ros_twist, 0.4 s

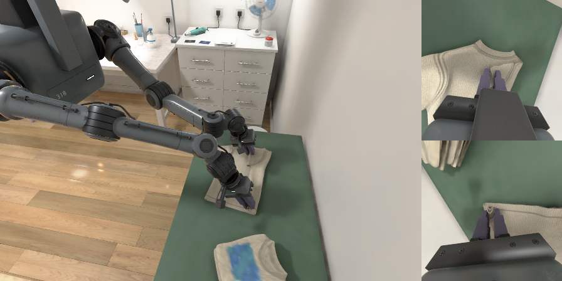R 785 -64 29, 52 6 -85, -85 -5 -52, 14. L 723 189 28, 35 25 -90, 93 7 37, 13. Base. Camera 818 -486 715, -28 67 -69, 93 37 -1

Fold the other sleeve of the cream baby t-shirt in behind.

right_twist: {linear: {x: -0.016, y: -0.002, z: 0.010}, angular: {x: 0.00, y: 0.01, z: 0.00}}
right_gripper: {position: 0.029}
left_twist: {linear: {x: -0.016, y: 0.000, z: 0.007}, angular: {x: 0.00, y: 0.00, z: 0.00}}
left_gripper: {position: 0.026}
cmd_vel: {linear: {x: 0.000, y: 0.000}, angular: {z: 0.000}}
